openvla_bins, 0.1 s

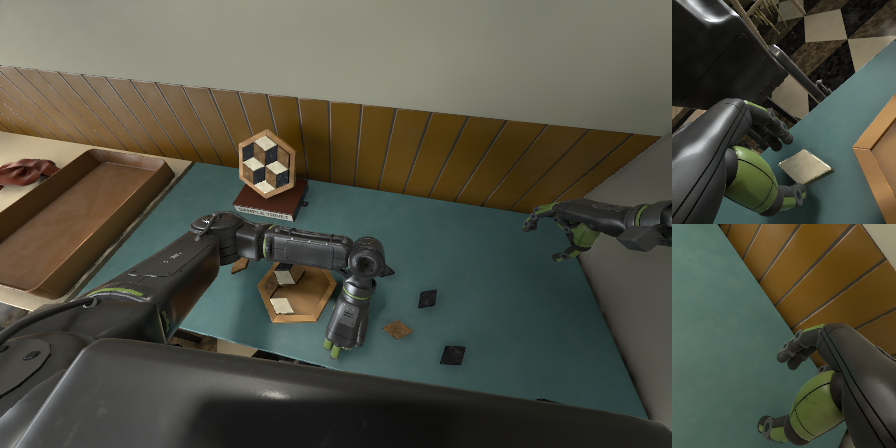R 444 35 476, 0 59 81, -23 -78 58, 61, tips 15 9 124, 24 84 126, 7 85 125, -10 40 66, -21 39 59. L 7 252 525, -1 59 81, 35 -75 56, 44, tips 15 -17 125, 23 -76 126, 6 -77 126, -10 -41 65, -21 -39 59. Base. Head 7 54. Camera 624, 0 -58 -81

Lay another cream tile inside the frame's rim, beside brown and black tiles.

128 128 128 128 128 128 161 128 128 128 128 128 128 128 128 128 128 128 128 128 128 128 129 129 129 129 130 129 117 128 128 128 128 128 128 128 128 128 128 129 129 128 128 128 128 128 128 128 128
